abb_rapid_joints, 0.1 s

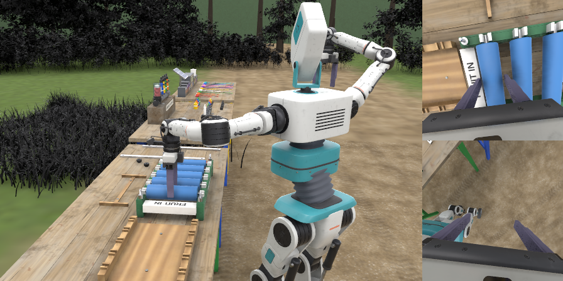R joints 9 130 18 97 -45 108 -162, 309 -403 427, 0 0 -100, 0 -100 0, 128. L joints 77 114 -87 119 90 -80 56, 240 527 91, 0 0 -100, 78 -63 0, 67. Torso joints 373. Base. Camera -974 1178 721, 79 -54 -29, -56 -83 1
T_ROB_R: MoveAbsJ [8.9,129.5,18.4,97.1,-45.1,107.9,-162.0], vmax, fine, tool0;
T_ROB_R: g_MoveTo 128.0;
T_ROB_L: MoveAbsJ [77.3,114.1,-86.9,119.0,90.3,-80.2,55.9], vmax, fine, tool0;
T_ROB_L: g_MoveTo 67.2;
Set_torso [372.7];
Set_base [0.0,0.0,0.0];

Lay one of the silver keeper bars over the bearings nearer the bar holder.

T_ROB_L: MoveAbsJ [78.1,114.9,-81.8,119.3,93.0,-85.5,55.6], vmax, fine, tool0;
Set_base [-0.1,-0.1,0.0];
